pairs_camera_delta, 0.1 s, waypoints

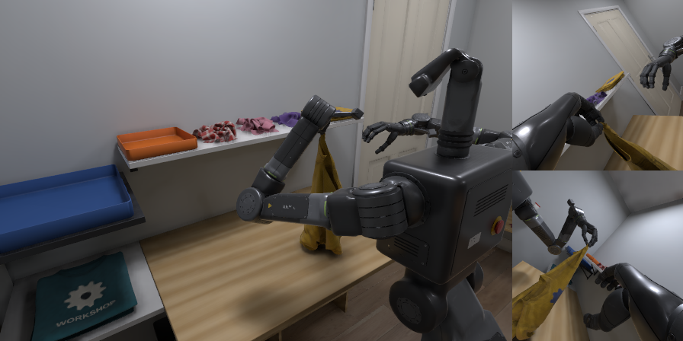R 464 -100 1129, -68 72 15, -69 -56 -46, 60, tips 15 9 124, 21 84 126, 4 85 126, -13 85 121, -27 86 109. L 221 -130 956, 16 55 82, -13 83 -54, 0, tips 15 -47 121, 21 -58 126, 4 -54 123, -12 -52 122, -28 -55 109. Base. Camera 1493, -5 -94 -35

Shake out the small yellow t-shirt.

R: position x=-7 y=+12 z=-1 rotation rx=-0.7 ry=+0.8 rz=-0.2 grip=+1 thumb thumb_x=+0 thumb_y=-1 thumb_z=+0 index index_x=+1 index_y=+0 index_z=+0 middle middle_x=+0 middle_y=+0 middle_z=+0 little little_x=+0 little_y=+0 little_z=+0 | L: position x=-21 y=-50 z=-19 rotation rx=+3.5 ry=+0.9 rz=-0.1 thumb thumb_x=+3 thumb_y=-10 thumb_z=-5 index index_x=-1 index_y=+11 index_z=-5 middle middle_x=+0 middle_y=+2 middle_z=-1 ring ring_x=+0 ring_y=-1 ring_z=+0 little little_x=+0 little_y=+0 little_z=+0 | base forward=+0 left=-1 turn_left=+0.0
